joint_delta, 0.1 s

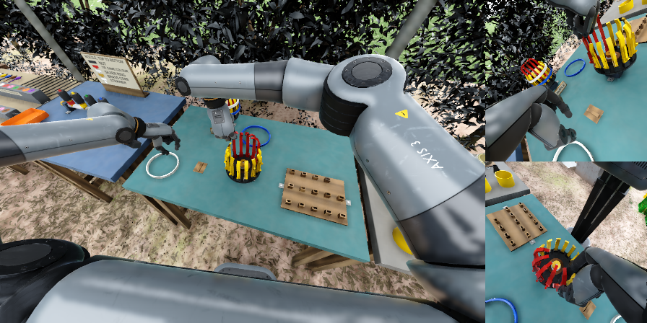R joints 104 11 -89 64 113 -93 -114, 559 94 211, 47 -13 -88, -88 -18 -44, 0, tips 17 37 123, 24 53 124, 6 45 64, -14 43 56. L joints 36 103 -54 124 91 -30 1, 512 332 153, -1 0 -100, -84 55 0, 10, tips 17 -27 124, 25 -65 125, 6 -44 75, -13 -40 66. Torso joints 682. Base. Camera 124 9 621, 60 7 -79, 11 -99 0

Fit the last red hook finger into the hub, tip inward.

R496498498501496504501500t502507498i499493497m500499501r500500500 Lt500500500i500500500m500500500r500500500 B500500500
